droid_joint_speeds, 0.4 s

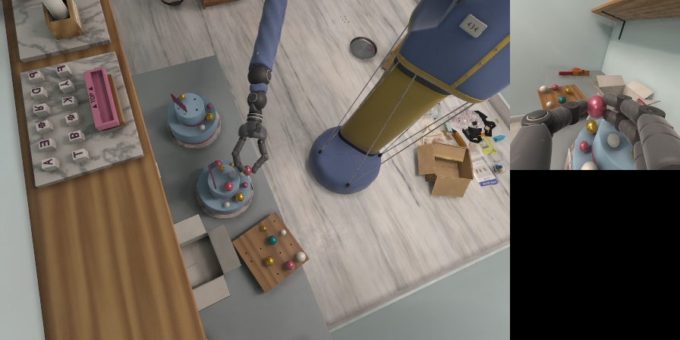R joints 15 66 -36 104 -5 -2 142, 844 -414 289, 84 46 -30, 52 -84 16, 23, tips 0 -23 175, 15 22 177, -15 24 178. Torso joints 935. Base. Camera 1157 -251 1262, -31 -13 -94, -57 82 7

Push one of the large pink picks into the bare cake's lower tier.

[-0.16, 0.33, 0.06, -0.33, 0.08, 0.91, 0.10, 0.94, 0.000, 0.000, 0.000, 0.000, 0.000, 0.000, 0.000, 0.000, 0.000, 0.001, 0.000, 0.000, 0.000]
